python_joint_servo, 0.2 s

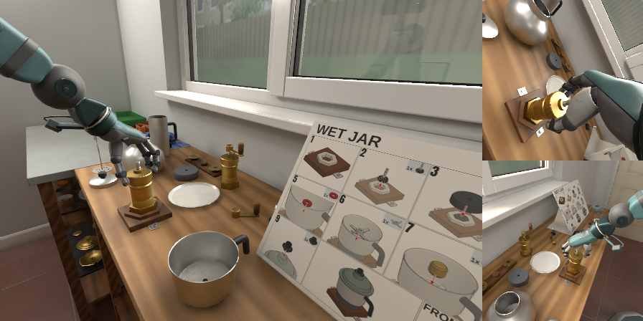R joints -8 13 122 7 -19, 563 73 908, 8 -18 -98, 92 39 1, 63, tips 15 8 124, 24 86 126, 7 85 125. Torso joints 530. Base. Camera 398 -480 1152, 62 70 -36, 75 -66 2
arm.servo_j([-0.137, 0.219, 2.126, 0.117, -0.326])
arm.gripper.move(0.063)
arm.move_thumb(0.015, 0.008, 0.124)
arm.move_index(0.024, 0.086, 0.126)
arm.move_middle(0.007, 0.085, 0.125)
torso.move(0.530)
base.move(0.000, 0.000, 0.000)

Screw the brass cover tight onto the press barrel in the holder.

arm.servo_j([-0.172, 0.192, 2.241, -0.105, -0.767])
arm.gripper.move(0.057)
arm.move_thumb(0.016, 0.014, 0.124)
arm.move_index(0.024, 0.082, 0.126)
arm.move_middle(0.007, 0.080, 0.126)
